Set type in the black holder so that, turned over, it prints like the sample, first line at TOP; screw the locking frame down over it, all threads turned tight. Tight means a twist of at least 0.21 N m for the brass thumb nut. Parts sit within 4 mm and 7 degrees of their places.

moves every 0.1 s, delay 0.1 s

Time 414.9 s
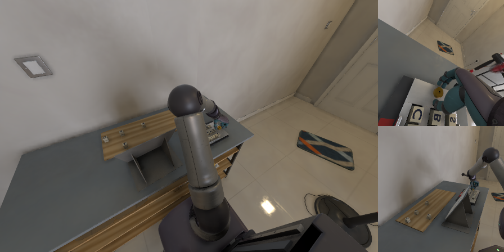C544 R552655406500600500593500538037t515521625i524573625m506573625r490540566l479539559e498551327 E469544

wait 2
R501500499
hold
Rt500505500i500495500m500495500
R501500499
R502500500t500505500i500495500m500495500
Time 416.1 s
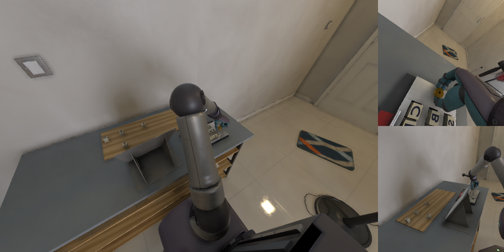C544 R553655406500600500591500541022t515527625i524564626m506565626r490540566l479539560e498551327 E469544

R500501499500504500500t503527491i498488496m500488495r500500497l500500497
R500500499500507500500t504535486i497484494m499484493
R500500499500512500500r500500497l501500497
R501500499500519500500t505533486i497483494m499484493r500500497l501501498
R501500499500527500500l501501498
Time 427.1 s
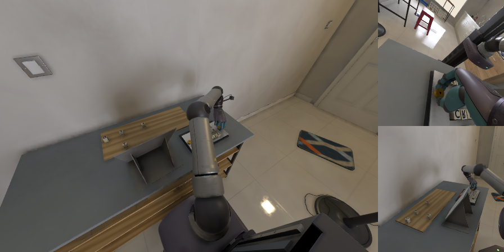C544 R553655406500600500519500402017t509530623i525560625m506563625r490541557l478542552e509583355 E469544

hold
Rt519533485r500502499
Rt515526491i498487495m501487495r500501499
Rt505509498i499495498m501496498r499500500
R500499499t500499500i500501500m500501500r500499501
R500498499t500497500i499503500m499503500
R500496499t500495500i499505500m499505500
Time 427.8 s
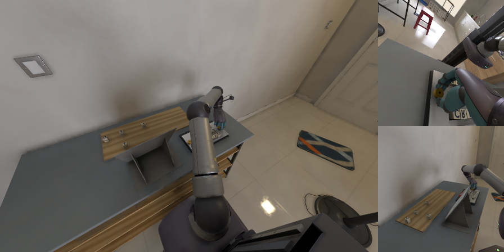C544 R553655406500600500518500402021t508527624i524563625m505565625r490542557l478542551e509583355 E469544

R500491499t504489500i500513500m500513500r500500502l500498504
R500485499t505491501i500512500m501509500r500499506l500499503
R500476499t505495501i500507500r500500505l501498506
R500466498m501500500r500499503l500500503
R499452494t502501500r500500502l500500503
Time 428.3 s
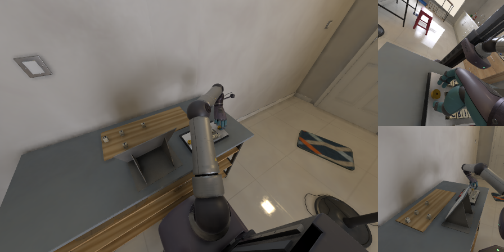C544 R553648405500600500518500402042t514518625i524575625m506575625r490541562l478540556e510581353 E469544

R497443487r500500502l500500502e501469484
R494452479t501501500r500500502e496464479
R493468473r500500502e491466478
R494486476l501500501
R496495483r500500502
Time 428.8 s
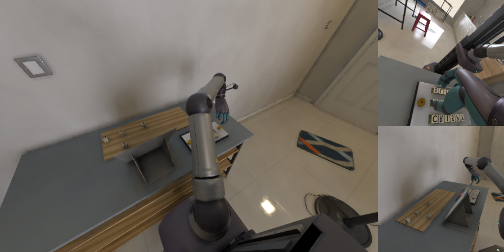C544 R551631398500600500518500402040t515519624i524575625m506575625r490541565l478540558e507568345 E469544

R497498491r500499501
R499499496l500499501
hold
hold
hold
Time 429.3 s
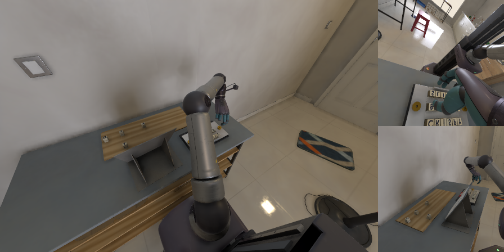C544 R550631396500600500518500402040t515519624i524575625m506575625r490540566l479539560e506566344 E469544

hold
hold
hold
hold
hold
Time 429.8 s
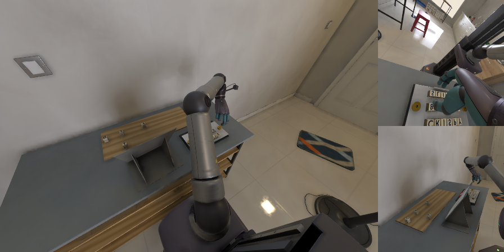C544 R550631396500600500518500402040t515519624i524575625m506575625r490540566l479539560e506566344 E469544

done
